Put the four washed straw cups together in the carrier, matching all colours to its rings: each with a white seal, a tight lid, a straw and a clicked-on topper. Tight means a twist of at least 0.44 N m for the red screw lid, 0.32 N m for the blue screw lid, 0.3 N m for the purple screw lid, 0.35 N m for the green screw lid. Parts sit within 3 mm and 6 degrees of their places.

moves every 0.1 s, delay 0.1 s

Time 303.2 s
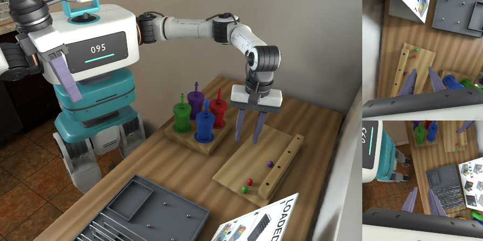C538 R432593388515598510559500419036e352552374 L546645403499600501402498520040e534585476

L511547485499497499500
L510544486500497500500
L507533490
L504521493499499499500
L503511496
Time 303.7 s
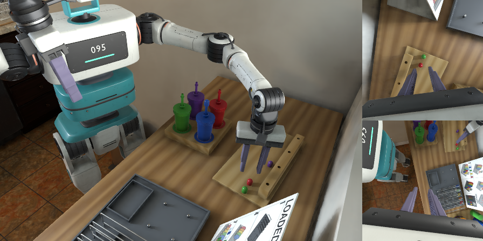C538 R432593388515598510559500419036e352552374 L551669395499600501401499515040e529596466

L502506498
hold
hold
L500500500
hold
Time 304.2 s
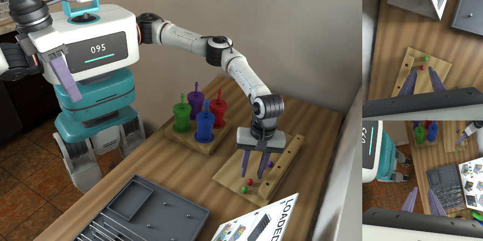C538 R432593388515598510559500419036e352553374 L552672394500600500401500515040e528598465

hold
L501506500500499500500
L501513500
L501520500
L501521500
L500516500
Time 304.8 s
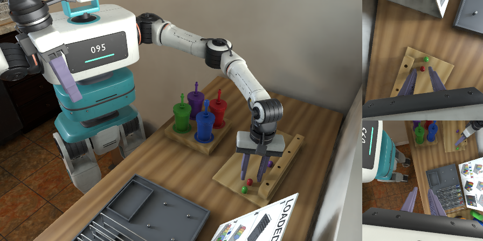C538 R432593388515598510559500419036e352553374 L553677394500600500401500514040e527601464

L500509500
hold
hold
L500500500500500500460
hold
hold
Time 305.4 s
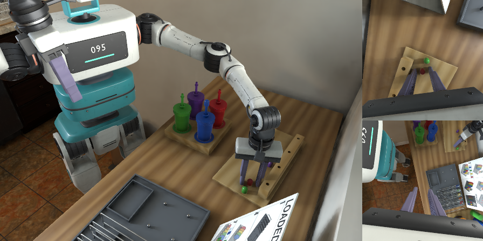C538 R432593388515598510559500419036e352553374 L553682394500600500401500514040e527603464

hold
hold
hold
L500499500
L500494500
L500488500
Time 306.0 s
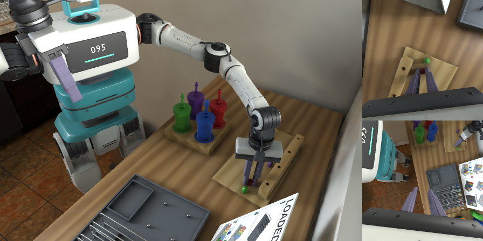C538 R432593388515598510559500419036e352553374 L553682394500600500401500514017e527603464

L500481500
L500478500
L500482500
L500490500
hold
